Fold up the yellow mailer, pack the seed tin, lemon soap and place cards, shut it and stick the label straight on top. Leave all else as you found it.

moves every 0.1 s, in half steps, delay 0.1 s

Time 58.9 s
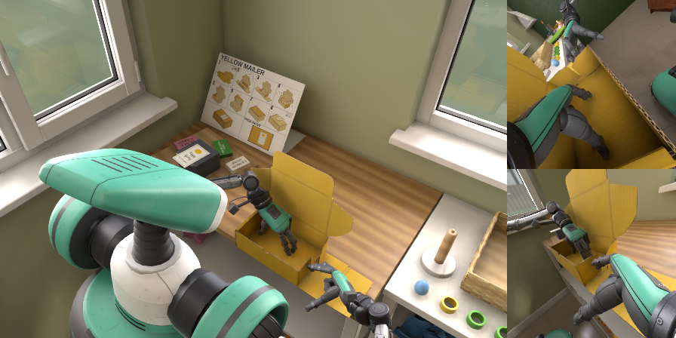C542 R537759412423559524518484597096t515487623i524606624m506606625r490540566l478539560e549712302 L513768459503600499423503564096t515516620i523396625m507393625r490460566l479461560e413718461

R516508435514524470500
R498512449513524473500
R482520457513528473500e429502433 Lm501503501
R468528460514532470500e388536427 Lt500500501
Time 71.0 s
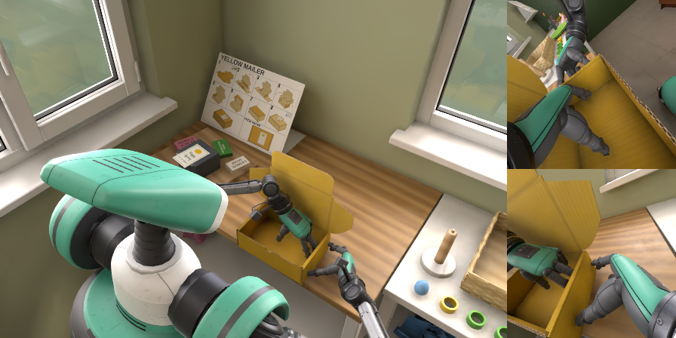C542 R546760439435553554564500577096t512487622i524606624m506606626r490540566l478539560e560703315 L528765452500600500419500559096t515512623i524394624m506394625r490460566l479461560e427717459

L507494492 B502503500
B504505500
Ri503493502 B505505500
B505507500
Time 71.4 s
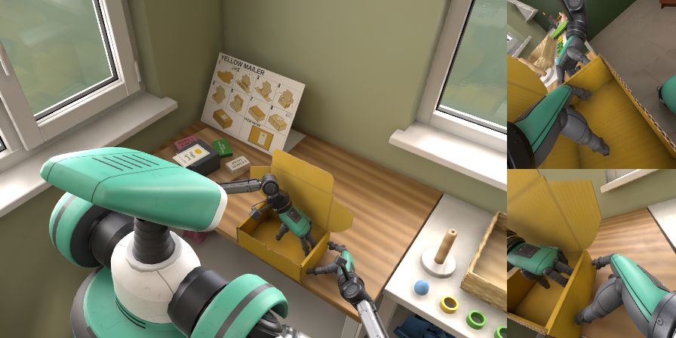C542 R545760440435554554564500577096t513488623i523607624m506606626r490540566l478539560e560703316 L527765454500600500419500559096t515512623i524394624m506394625r490460566l479461560e426717461

Ri503492503 Lm502484495 B505507501
B506508501
Ri503491503 B507508501
B507509501
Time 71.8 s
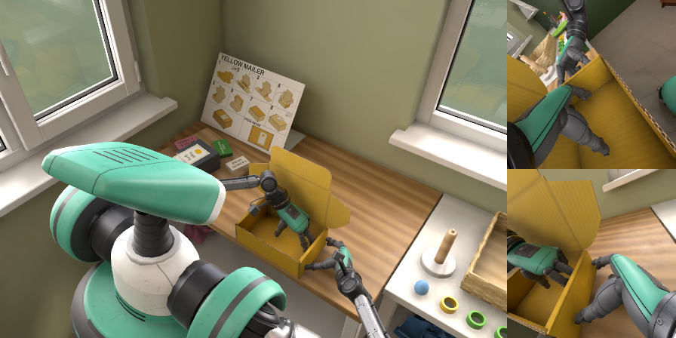C542 R544760444435554553563500577096t513489623i523607624m506606626r490540566l478539560e559703320 L526765457500600500419500559096t515512623i524394624m506394626r490460566l479461560e425717464

Rt505504501i503491503 B507509501
B506509501
Ri503491503 B506508500
Rt506503500 B506507500
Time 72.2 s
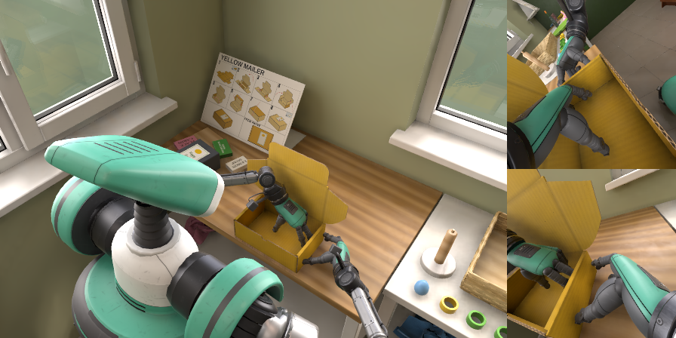C542 R543760449434554553563500578096t513489623i523606624m506606626r490540566l478539560e558703325 L525765462500600500419500559096t515512623i524394624m507394626r490460566l479461560e424717469

Ri504492503 B505506500
Lm500484495 B504505501
B503504501
B502503500
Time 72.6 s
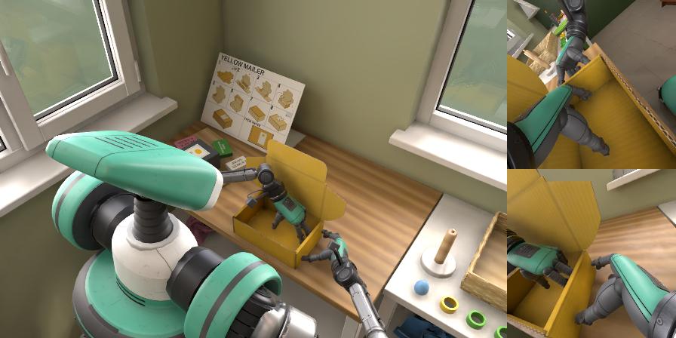C542 R542760452434554553563500578096t513489622i524606624m506606626r490540566l478539560e557703328 L524765465500600500419500559096t515512623i524394624m507394626r490460566l479461560e423717472

hold
Rt505503501 B501501500
Lm500484494 B501502501
B502503501
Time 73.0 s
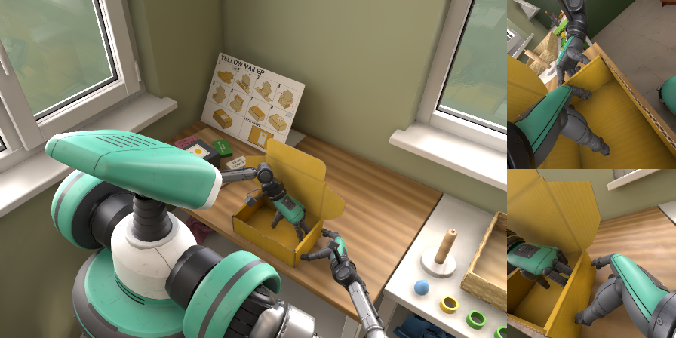C542 R542760452434554553563500577096t513489622i524606624m506606626r490540566l478539560e557703329 L524765466500600500419500559096t515512623i524394624m507394626r490460566l479461560e423717473

B503504500
B504505500
B505506500
B506507501
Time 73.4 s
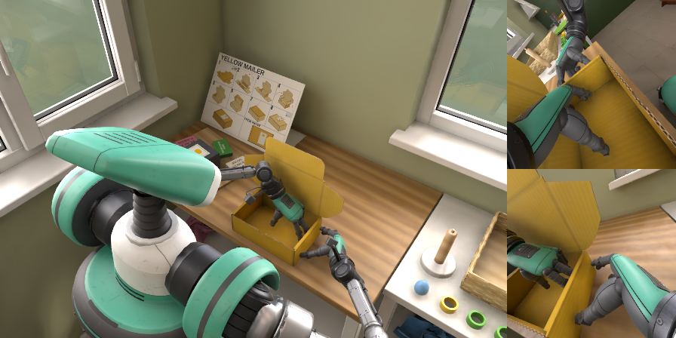C542 R541760455434554553563500578096t513489622i524605624m506606626r490540566l478539560e557703331 L523765468500600500419500559096t515512623i524394624m507395626r490460566l479461560e422717474

B506508501
Ri503493502 B506508501
Lm500483494 B507508501
B507509501
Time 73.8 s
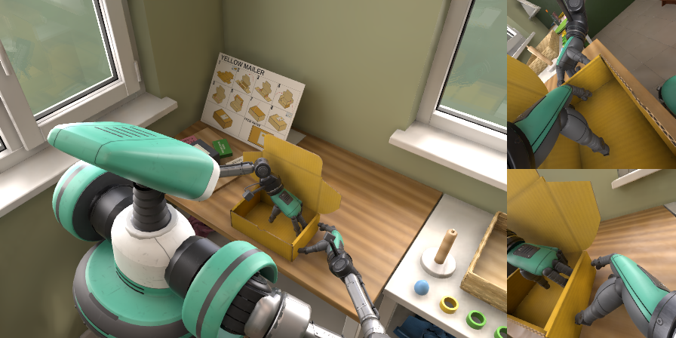C542 R540760459434554553563500578096t513489622i524605624m506606626r490540566l478539560e556703335 L522765472500600500419500558096t515512623i524394624m507395626r490460566l479461560e421717478

Lm499482494 B506509500
B506508500
B506507501
B506507501
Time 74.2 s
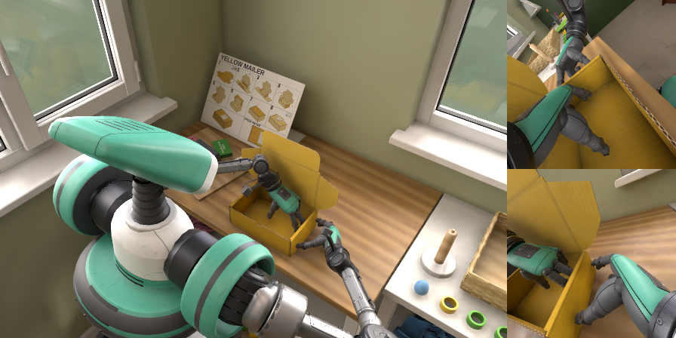C542 R539760463434554553563500578096t513489622i524606624m506606626r490540566l478539560e555703339 L521765476500600500419500558096t515512623i524394624m506394626r490460566l479461560e420717482

B505506500
B504505500
B502504501
hold
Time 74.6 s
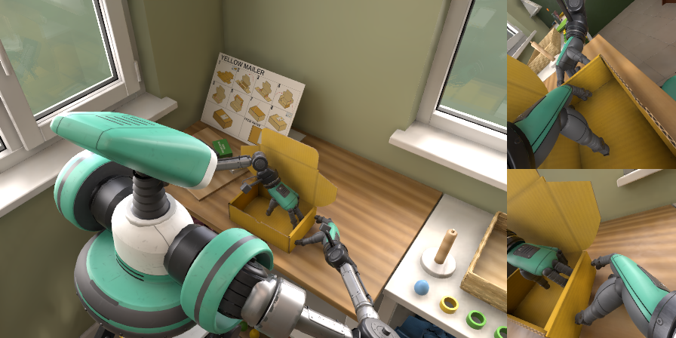C542 R538760466434554553563500578096t513489622i524606624m506606626r490540566l478539560e554703343 L520765479500600500419500558096t515512623i524394624m506394626r490460566l479461560e419717485

B501501500
Lm500482494
B501501500
B502503500
